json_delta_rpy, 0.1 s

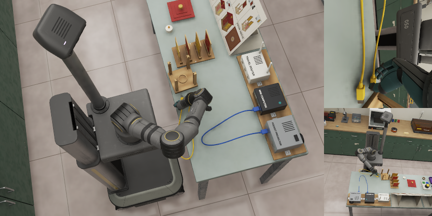R 325 102 19, 10 58 -81, -95 -19 -26, 19, tips 13 23 105, 20 54 105, 5 55 105. Base. Camera 193 -569 1705, 1 37 -93, 97 -24 -8

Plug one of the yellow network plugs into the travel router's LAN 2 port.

{"arm": {"position": {"x": 1.4, "y": 0.7, "z": -1.1}, "grip": 0.11, "index": {"index_x": 0.0, "index_y": -1.3, "index_z": 0.1}}}
